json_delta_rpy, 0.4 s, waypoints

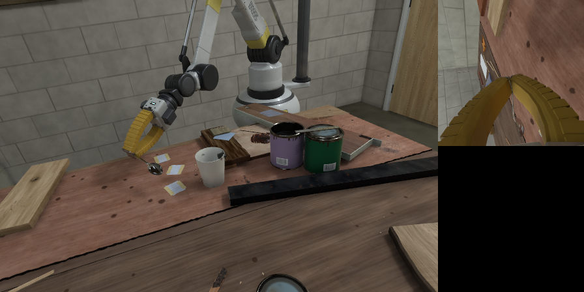R 616 -490 79, 71 -55 -44, -46 12 -88, 0. Camera 1203 -249 380, -88 -1 -47, 6 99 -12

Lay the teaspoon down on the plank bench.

{"arm": {"position": {"x": -9.8, "y": -31.5, "z": -46.0}, "rotation": {"roll": 5.2, "pitch": -1.0, "yaw": -5.5}}}
